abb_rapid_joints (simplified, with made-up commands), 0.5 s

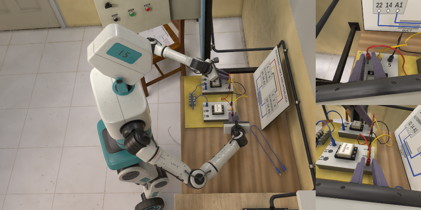R joints 46 38 -54 75 -73 50 -65, 584 -97 63, 27 80 -54, 94 -33 -1, 21. L joints 55 32 -68 89 -154 62 56, 661 152 63, 70 -5 -71, -7 -100 0, 21. Torso joints 361. Base. Camera 68 -915 1708, 8 53 -84, 95 -31 -11
T_ROB_R: MoveAbsJ [45.7,38.4,-54.0,74.7,-73.1,50.1,-64.7], v10, fine, tool0;
T_ROB_R: g_MoveTo 21.4;
T_ROB_L: MoveAbsJ [55.1,31.7,-68.3,88.7,-154.4,61.9,56.1], v10, fine, tool0;
T_ROB_L: g_MoveTo 20.7;
Set_torso [360.5];
Set_base [0.0,0.0,0.0];

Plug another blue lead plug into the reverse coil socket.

T_ROB_R: MoveAbsJ [45.8,40.3,-53.5,76.6,-72.7,50.8,-64.0], v20, fine, tool0;
T_ROB_L: MoveAbsJ [55.1,32.4,-68.1,90.5,-154.3,63.1,56.4], v20, fine, tool0;
Set_base [-0.1,0.0,0.0];
